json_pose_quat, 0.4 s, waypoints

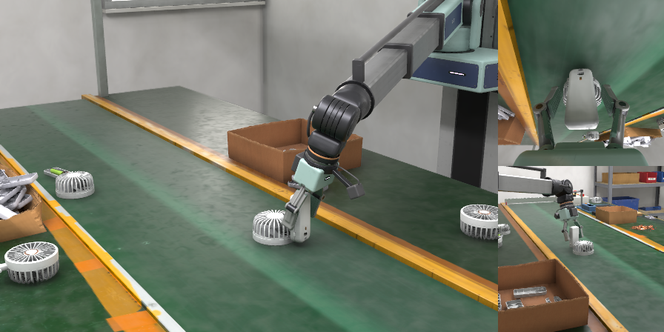R 917 430 59, 12 -32 -94, 93 36 0, 69. Camera 1655 1448 558, -50 -82 -30, -85 52 -1
{"arm": {"position": [0.917, 0.430, 0.059], "rotation": [0.142, 0.557, 0.812, -0.099], "gripper": 0.069}}

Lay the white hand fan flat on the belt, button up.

{"arm": {"position": [0.917, 0.430, 0.054], "rotation": [0.283, 0.531, 0.774, -0.196]}}
